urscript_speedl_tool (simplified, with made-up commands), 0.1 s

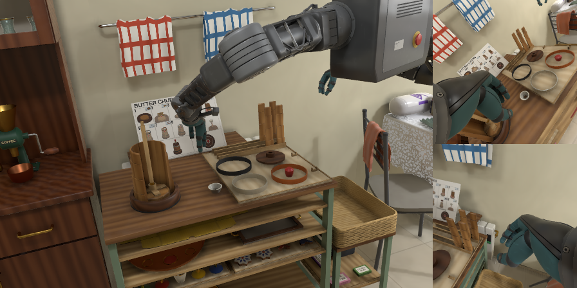R 455 479 1683, -40 91 -12, -29 0 96, 24, tips 15 28 124, 24 66 125, 6 66 126, -10 41 66. L -92 490 1175, -2 100 5, -5 5 -100, 23, tips 15 -28 125, 24 -66 126, 6 -66 125, -10 -40 66. Base. Camera 749, -3 38 92, 100 8 0

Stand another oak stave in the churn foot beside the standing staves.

right: speedl(in_tool([0.000, 0.000, 0.000, 0.00, 0.00, 0.00]), a=5)
right: rq_move(192)
right: set_thumb([0.000, 0.000, 0.000])
right: set_index([0.000, 0.000, 0.000])
right: set_middle([0.000, 0.000, 0.000])
right: set_ring([0.000, 0.000, 0.000])
left: speedl(in_tool([0.121, -0.217, 0.005, 0.00, 0.00, -0.19]), a=5)
left: rq_move(194)
left: set_thumb([0.000, 0.000, 0.000])
left: set_index([0.000, 0.000, 0.000])
left: set_middle([0.000, 0.000, 0.000])
left: set_ring([0.000, 0.000, 0.000])
set_base([0.000, 0.000, 0.00])
